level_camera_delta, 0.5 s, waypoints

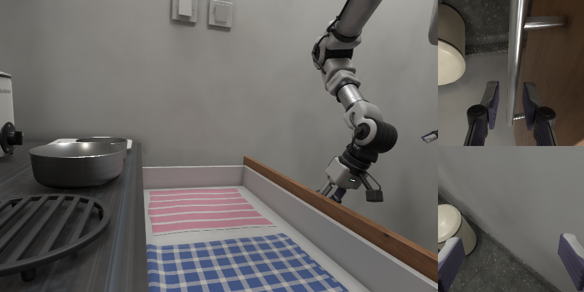R 913 107 1156, -69 58 43, 54 1 84, 96. L 278 247 646, -32 90 29, -93 -24 -28, 26. Camera 974, 1 16 99, 100 -6 0

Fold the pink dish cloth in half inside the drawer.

R500500500500500500500 L498427548501519472500
